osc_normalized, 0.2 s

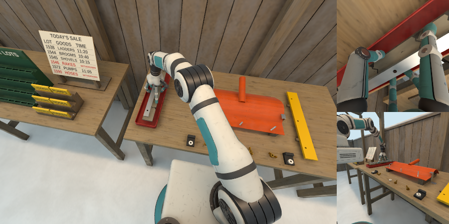R 642 416 56, -1 8 -100, -1 100 8, 59, tips 0 -43 146, 99 -33 140, 21 28 146, -20 28 146, -103 -34 137. Base. Camera 11 203 832, 52 10 -85, 20 -98 0

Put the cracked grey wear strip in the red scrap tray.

[0.001, -0.003, -0.112, -0.012, 0.000, -0.001, 0.44, 0.000, 0.000, 0.000, 0.000, 0.000, 0.000, 0.007, -0.001, 0.000, -0.006, -0.007, 0.006, 0.000, 0.000, 0.000, 0.000, 0.000, 0.000]
